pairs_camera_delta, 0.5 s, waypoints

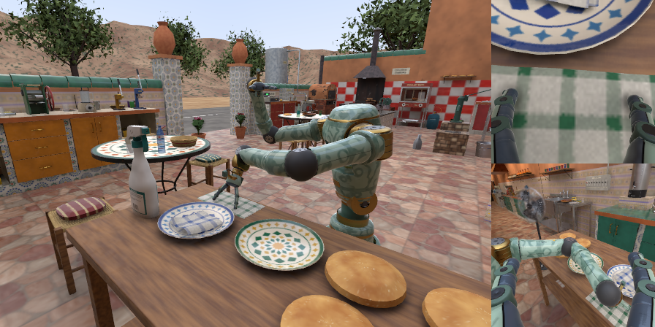R 64 -282 949, 16 35 -93, -99 3 -16, 83, tips 0 -50 96, 0 49 97. L -68 126 833, -38 91 -19, -76 -19 63, 83, tips 0 50 96, 0 -49 97. Camera 1167, 0 -96 -28

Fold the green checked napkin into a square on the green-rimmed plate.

R: position x=+0 y=+0 z=+0 rotation rx=+0.1 ry=+0.0 rz=+0.0 | L: position x=+0 y=+5 z=+1 grip=-11 thumb thumb_x=+0 thumb_y=-5 thumb_z=+0 index index_x=+0 index_y=+5 index_z=+0
